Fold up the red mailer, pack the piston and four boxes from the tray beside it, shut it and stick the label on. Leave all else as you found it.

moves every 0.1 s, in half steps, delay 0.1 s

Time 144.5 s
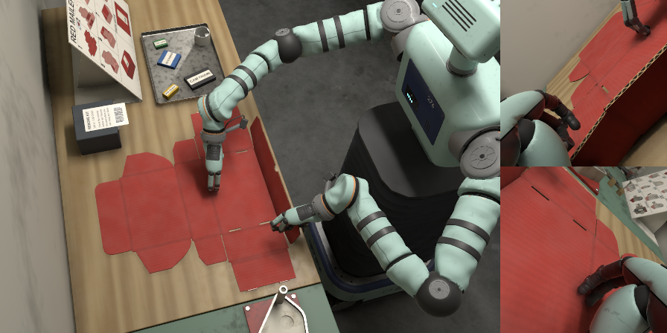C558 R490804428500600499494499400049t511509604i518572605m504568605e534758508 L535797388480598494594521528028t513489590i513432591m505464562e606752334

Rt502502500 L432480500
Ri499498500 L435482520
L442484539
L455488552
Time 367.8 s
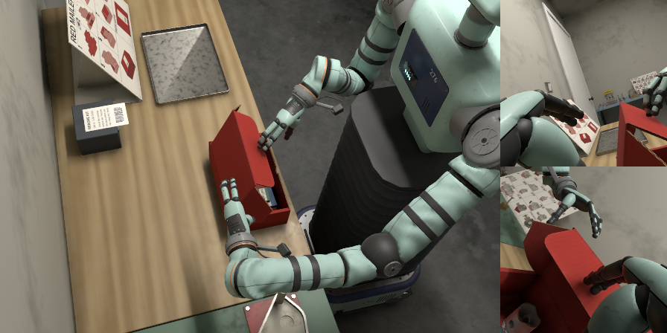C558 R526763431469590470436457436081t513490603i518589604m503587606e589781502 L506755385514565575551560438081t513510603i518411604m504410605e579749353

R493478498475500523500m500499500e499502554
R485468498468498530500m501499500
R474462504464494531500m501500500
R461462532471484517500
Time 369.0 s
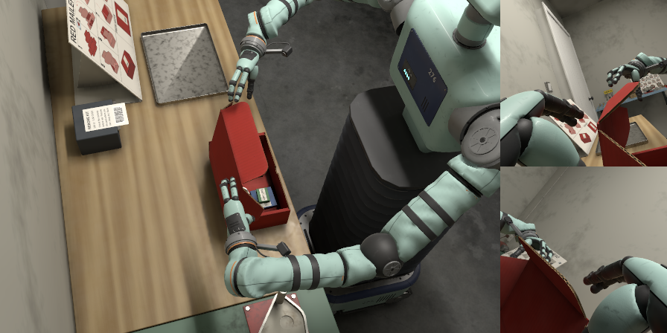C558 R503748454492573432462435434081t513490603i518589604m503589605e558743558 L505754385514565575551560438081t513510603i518411604m504410605e579750353

R443498520495448472500
R441498519495448472500
R448506507498452476500e421478398
R460516487499458480500e430484381
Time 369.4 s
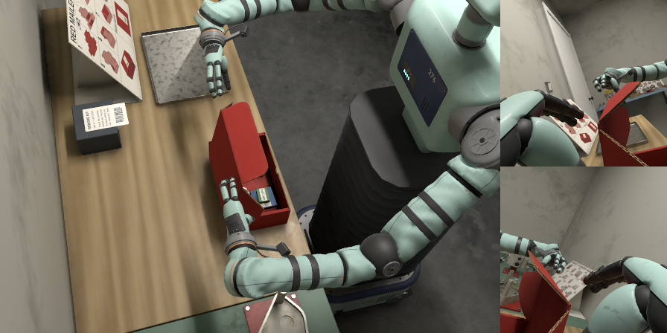C558 R491748459532568434477438425081t513490603i518589604m503590605e545743544 L505755385514565575551560438081t513510603i518411604m504410605e579750353

R480526470501472485500e453492394
R500530459502488493500e482510428
R508520467e496514460
hold
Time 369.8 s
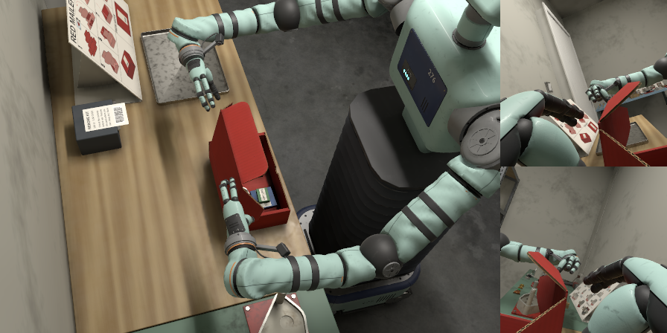C558 R488754453549564441486439422081t513490603i518589604m503590605e535742523 L505755385514565575551560438081t513510603i518411604m504410605e579749353

hold
hold
R506498499 L503498503
R516502490500508500500e517524502 L510502514502492500500
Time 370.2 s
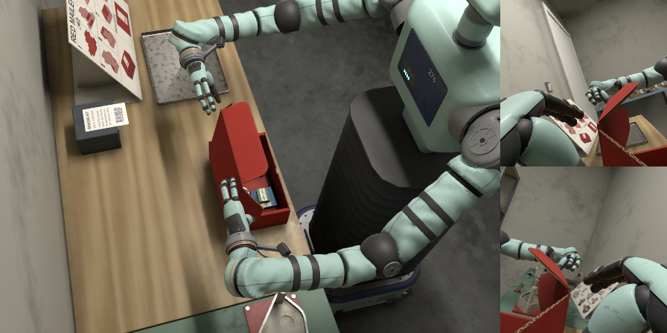C558 R488755452549564441485439422081t513490603i518589604m503590605e535744522 L505755385514565575551560438081t513510603i518411604m504410605e579750353

R527506483498514499500e532546506 L517506527502486500500
R530506480495518497500e537548507 L516506533506482499500
R527506477496518493500 L512506534508482498500
R522502474498516492500 L506504533505484497500
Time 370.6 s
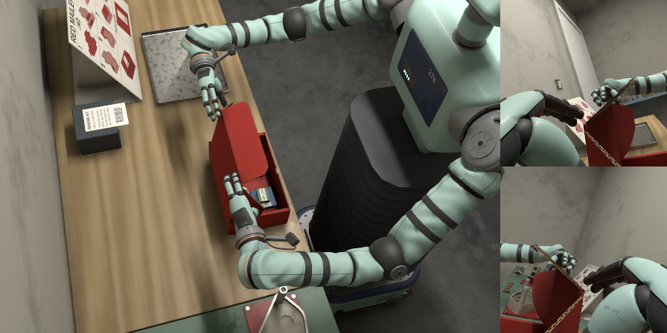C558 R493756448543562435476439425081t513489603i518589604m503590605e541752524 L508756391506563578558561446081t513511603i518411604m504410605e586757355

R521504470501512494500 L503504536503488495500
R518502465503504497500 L499502537499496496500
R514500466504500499500 L495500536497502497500
R507498480502498500500 L497500521498502499500t500498501
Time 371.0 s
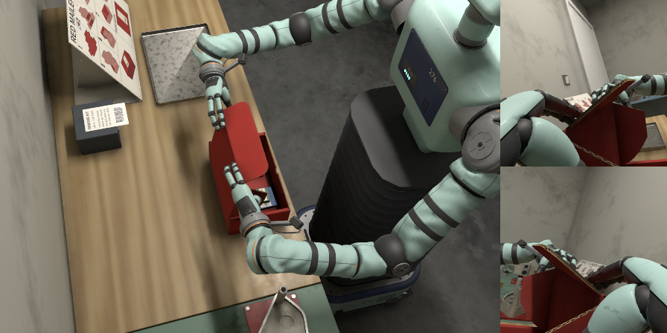C558 R496757441542562433469441426081t513488603i518589604m503590605e545756524 L508757399504562578563559450081t513512603i518411604m504410605e589762359

hold
Rt499503501 Lt499497501
Lt499496501
R504498499500500502500 L503498503
R515502501503498512500t499504501 L512502507494502508500t499496501
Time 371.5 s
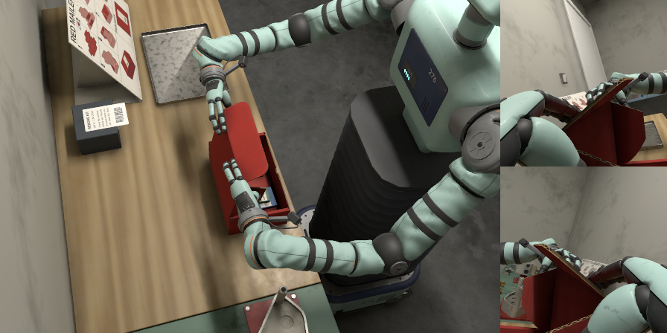C558 R497757439542562434469442425081t513488603i518589604m503590605e545756522 L507758400504563578563558449081t513512603i518411604m504410605e588762360

R525508502505494519500 L521506511485506516500
R529510501504494524500t499504501 L526508512484508518500
R529510501502494526500 L528510512486506520500
R528512503500496525500 L527512510487504524500t499496501
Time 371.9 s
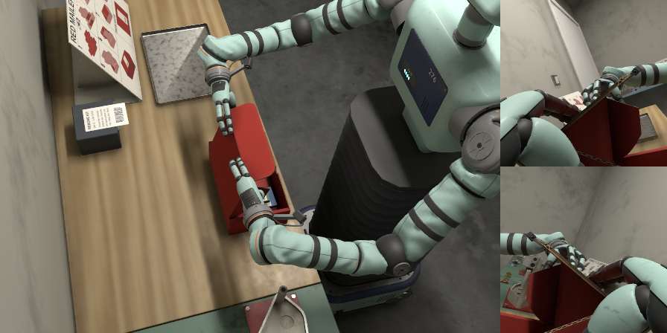C558 R501759440536569437479440422081t513489603i517590604m503590605e547758524 L510759402501569572556559442081t513511603i517410604m504410605e591764360

R528512505498496525500t499504501i501498501 L527512510489504523500i501501500
R528516505496496526500 L527516510491504523500e526524520
R529518507494496526500i501497501 L529518507492504525500i501502501
R533524510494490524500 L534524506492510525500i501502501
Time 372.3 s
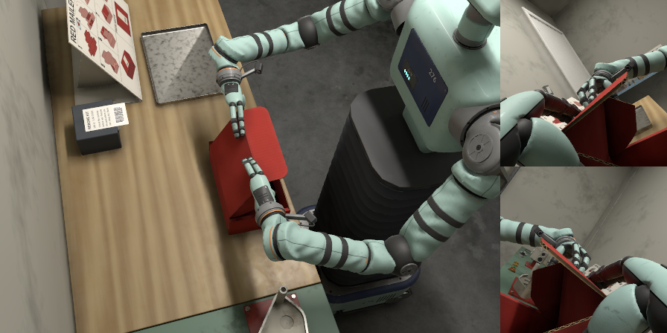C558 R506763441523574437493437423081t513489603i517591604m503590605e553762527 L516763403490574566544563436081t513511603i517410604m504410605e597768362

R536532514497484523500 L538530505491516521500t500496501
R534532514506486523500i501496501 L536532504484514518500i501503501
R530528513510490522500t500504501i501496502 L532528503481510515500
R519516510508494515500 L521516501488506509500i501503501
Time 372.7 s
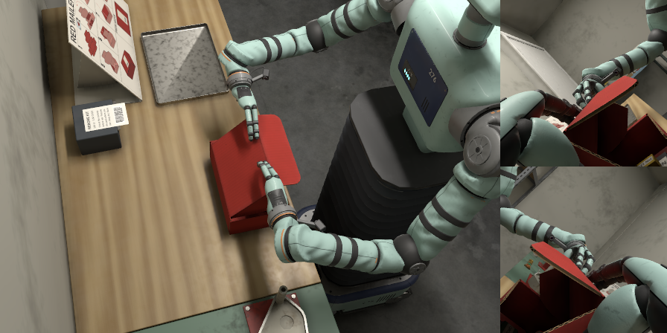C558 R513770443514577438511436424081t512490603i518591604m503590605e559766529 L523770404482577561528563428081t512510603i518410604m504410605e603772364

R507504504i500496501 Lt501500500
Rt500498500 L502498501t500503500
Rt500497499 Li500502500
hold
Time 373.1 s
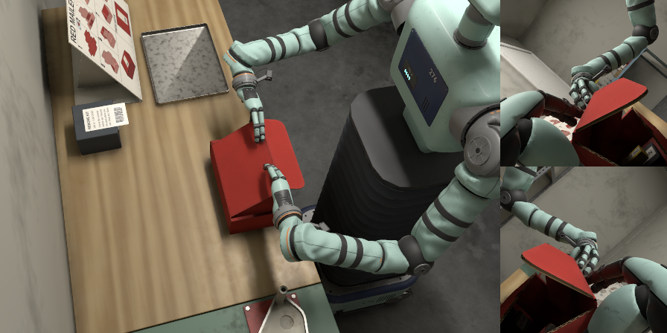C558 R515772445510580441517440422081t512493604i518589604m503590605e560767530 L525772404480580557523560424081t513508604i519411604m504410605e605773364

Lt500501500
Ri501497501
Li499503501
Ri501496501 L502498500i499504501
Ri500494501 Li499505502
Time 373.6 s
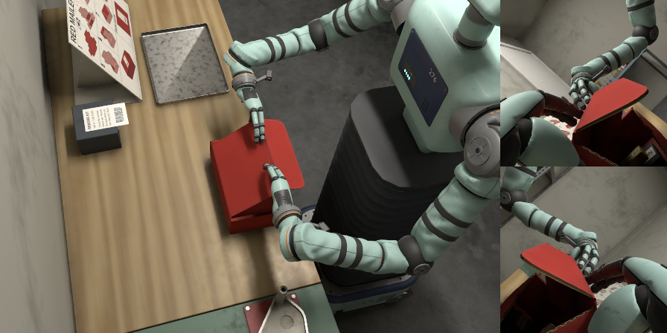C558 R515772445511580441517440422081t512490603i518589604m503590605e560767530 L525772404481580557523560424081t513511603i518412604m504410605e605773364

Ri500493502 Li500506501
Ri500493502 Li500506501
Ri500493502 Li500505501
Rt501507502i500492503m500497500 Li500504501
